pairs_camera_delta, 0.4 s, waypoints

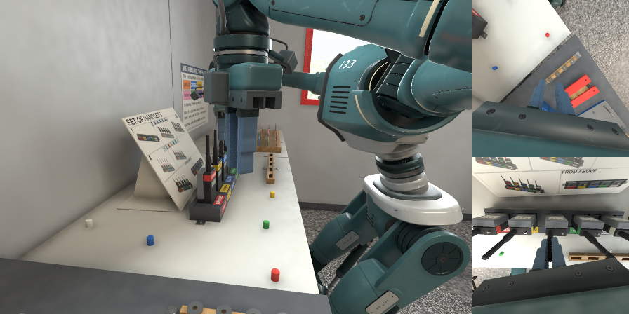R -49 -68 852, -1 97 26, -11 -26 96, 8. L 5 5 347, -2 97 26, 44 24 -86, 22. Base. Camera 346, 2 -97 -26

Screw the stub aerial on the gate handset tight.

R: position x=+0 y=+0 z=+0 rotation rx=-0.7 ry=+53.1 rz=+14.1 grip=-8 | L: position x=+0 y=+0 z=+0 | base forward=+0 left=+0 turn_left=+0.0
